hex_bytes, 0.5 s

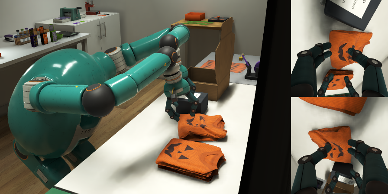R 125 527 1116, 27 96 11, -95 25 17, 39, tips 0 -29 146, 12 28 147, -12 28 147. L 132 526 1242, 23 97 -8, 97 -24 -9, 39, tips 0 29 145, 12 -27 146, -12 -27 147. Base. Camera 1408, -1 38 93, 100 3 0

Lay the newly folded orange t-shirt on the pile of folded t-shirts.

80E92098481F8257A7B1080080080080080080080080080080F6F19897D682D80DB2A8007EA8028008008008008007F6800800800
